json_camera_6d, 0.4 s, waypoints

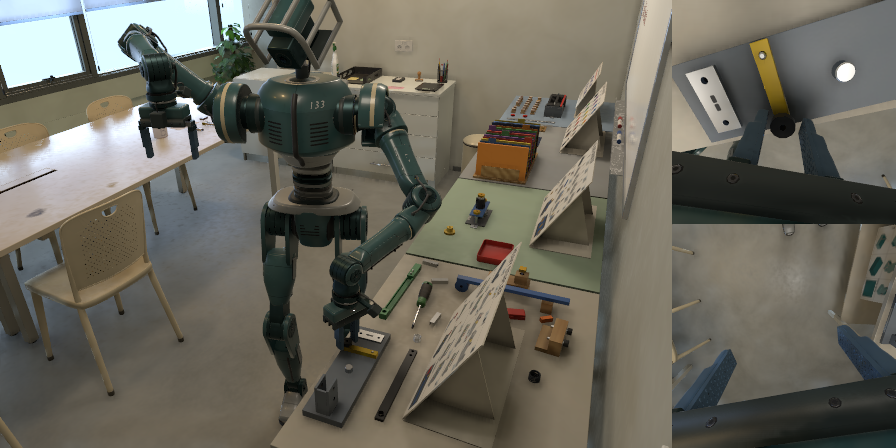R -406 -176 1320, 4 89 46, 98 5 -17, 110. L 28 293 1333, 2 88 47, -79 30 -53, 35. Base. Camera 925, -3 -89 -46
{"right": {"position": [-0.406, -0.176, 1.320], "rotation": [0.176, -0.460, 0.870, 0.984, 0.051, -0.172], "gripper": 0.110}, "left": {"position": [0.028, 0.293, 1.333], "rotation": [0.607, 0.358, -0.710, -0.794, 0.298, -0.529], "gripper": 0.035}, "base": [0.000, 0.000, 0.000]}

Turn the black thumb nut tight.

{"right": {"position": [-0.407, -0.176, 1.319], "rotation": [0.176, -0.460, 0.870, 0.984, 0.051, -0.172], "gripper": 0.110}, "left": {"position": [0.028, 0.293, 1.333], "rotation": [0.987, 0.050, -0.151, -0.157, 0.461, -0.873], "gripper": 0.016}, "base": [0.000, 0.001, 0.000]}
